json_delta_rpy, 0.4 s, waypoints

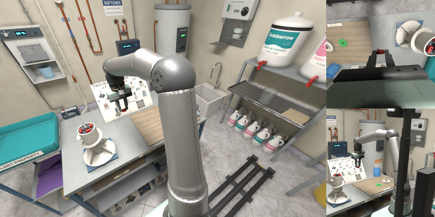R 565 0 291, -1 0 -100, -1 100 0, 24. Base. Camera 4 105 736, 64 -41 -65, -54 -84 0

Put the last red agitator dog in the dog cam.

{"arm": {"position": {"x": 26.7, "y": 142.1, "z": 32.4}, "rotation": {"roll": 0.2, "pitch": -0.2, "yaw": -1.9}, "grip": 0.00}}
